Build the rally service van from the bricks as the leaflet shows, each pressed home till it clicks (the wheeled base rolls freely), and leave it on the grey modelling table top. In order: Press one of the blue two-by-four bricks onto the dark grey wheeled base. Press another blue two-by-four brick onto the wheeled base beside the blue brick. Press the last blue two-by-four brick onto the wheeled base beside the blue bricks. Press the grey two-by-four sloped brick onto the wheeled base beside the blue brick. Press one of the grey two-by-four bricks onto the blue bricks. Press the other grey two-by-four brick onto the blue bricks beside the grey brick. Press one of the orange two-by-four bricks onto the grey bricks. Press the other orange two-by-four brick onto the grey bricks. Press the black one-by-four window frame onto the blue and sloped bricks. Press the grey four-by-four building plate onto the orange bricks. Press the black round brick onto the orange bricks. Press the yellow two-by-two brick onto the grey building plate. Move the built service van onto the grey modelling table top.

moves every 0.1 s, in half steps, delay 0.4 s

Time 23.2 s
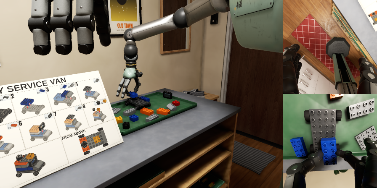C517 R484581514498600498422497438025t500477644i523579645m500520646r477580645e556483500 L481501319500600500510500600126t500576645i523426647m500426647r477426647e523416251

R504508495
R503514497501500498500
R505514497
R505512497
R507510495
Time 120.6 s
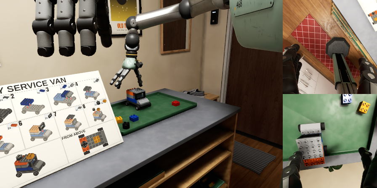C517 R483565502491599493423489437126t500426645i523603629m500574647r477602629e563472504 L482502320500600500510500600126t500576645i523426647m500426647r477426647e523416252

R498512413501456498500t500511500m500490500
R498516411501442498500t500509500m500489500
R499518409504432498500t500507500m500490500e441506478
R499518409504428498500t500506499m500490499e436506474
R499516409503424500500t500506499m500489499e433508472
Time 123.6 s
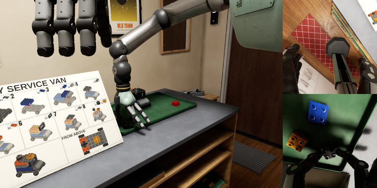C517 R480593444502600498585497448027t500476646i523603629m500521647r477601631e529483485 L482502320500600500510500600126t500576645i523426647m500426647r477426647e523416252

R503492497t500526489i500494505r500495504
R503466497i500494505r500497502
R504444501500498500500i500493505r500499501
R507448523501488498500i500493504r500499501
R507462549501478498500i500495503r500497502
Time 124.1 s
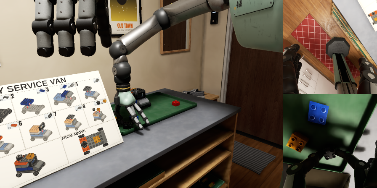C517 R480593444502600498585497448024t500477644i523596634m500520646r477591639e529483485 L482502320500600500510500600126t500576645i523426647m500426647r477426647e523416252

R507470570500472500500i500494504r500498501
R509470587500466500500i500493504
R509472590500464500500
R509470590501462498500i500498501
R508470589503458500500i500498501e517478511
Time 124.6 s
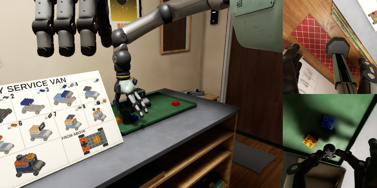C517 R481580454503600498592497461024t500477644i523588640m500520646r477587641e535476491 L482502320500600500510500600126t500576645i523426647m500426647r477426647e523416252

R508470589502458501500e512480510
R508470589500458500500e508484506
R511470588501460498500
R509470590503460500500
R509470590502462501500
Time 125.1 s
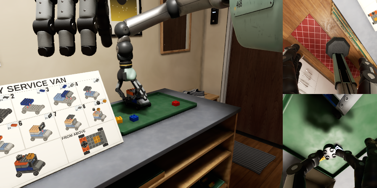C517 R482572480503600499600497497024t500477644i523581644m500520646r477584643e546469498 L482502320500600500510500600126t500576645i523426647m500426647r477426647e523416252

R512472587500468500500
R510474583501472498500
R511488578501482498500
R510504564500492500500
R508520538
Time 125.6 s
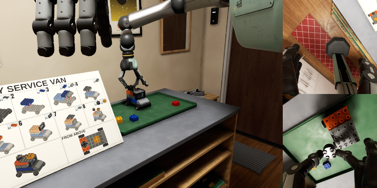C517 R484564506503600500594497533024t500477644i523581644m500520646r477584643e553465501 L482502320500600500510500600126t500576645i523426647m500426647r477426647e523416252

R507526508
R507518495503500500500
hold
hold
R505500494
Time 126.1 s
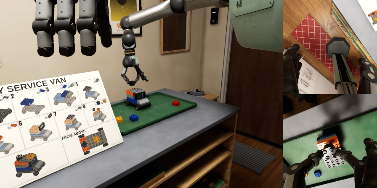C517 R485566521503600500591497541024t500477644i523581644m500520646r477584643e552466500 L482502320500600500510500600126t500576645i523426647m500426647r477426647e523416252

R505502494
R505506491
R506510489498500499500
R505512491
R505514494
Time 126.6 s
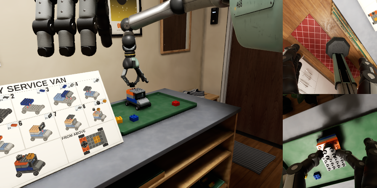C517 R485567520503600501591496541024t500477644i523581644m500520646r477584643e552466500 L482502320500600500510500600126t500576645i523426647m500426647r477426647e523416252

R507510495
R509504495
R509502495
R508502493
R508504493
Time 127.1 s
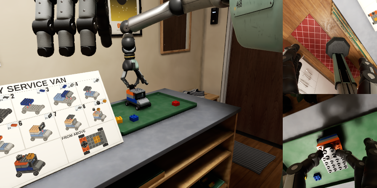C517 R484570520504600500591496541024t500477644i523581644m500520646r477584643e551467500 L482502320500600500510500600126t500576645i523426647m500426647r477426647e523416252

R507506495
R507512495
R507520495
R507524495
R507524495
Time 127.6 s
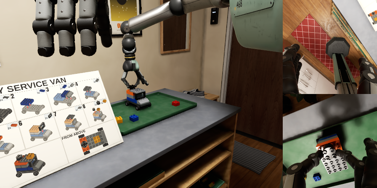C517 R485570519504600501591496541024t500477644i523581644m500520646r477584643e551468500 L482502320500600500510500600126t500576645i523426647m500426647r477426647e523416252

R508526496
R508524496
R508516496
R508508496
R508506496
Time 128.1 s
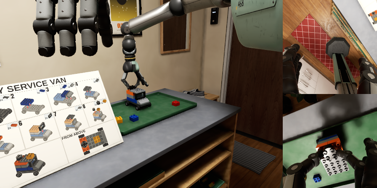C517 R485572519503600501591497541024t500478644i523581644m500520645r477584643e550468500 L482502319499600500510500600126t500576645i523426647m500426647r477426647e522416252

hold
hold
hold
hold
hold
